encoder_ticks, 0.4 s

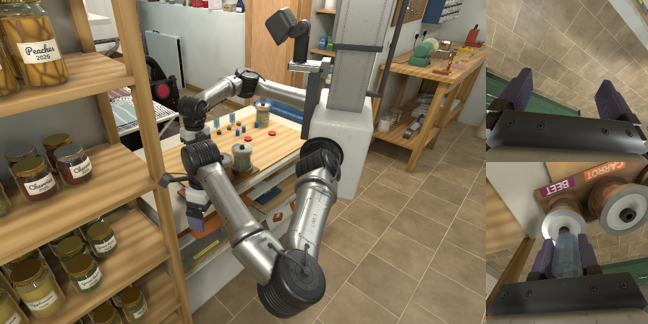R joints 105 -6 -93 76 -75 90 -65, 473 157 204, 0 0 -100, -55 -84 0, 33. L joints 137 95 -111 130 -76 112 -142, 299 449 223, 0 0 -100, 0 -100 0, 94. Torso joints 398. Base. Camera 27 944 756, 27 -79 -56, -95 -32 0
3244,1974,994,2910,1199,3068,1310,33,3604,3127,788,3523,1188,3323,436,94,398,0,0,2048

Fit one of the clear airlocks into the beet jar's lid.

3240,1954,997,2896,1195,3064,1298,20,3604,3128,789,3523,1188,3324,436,94,398,0,0,2048
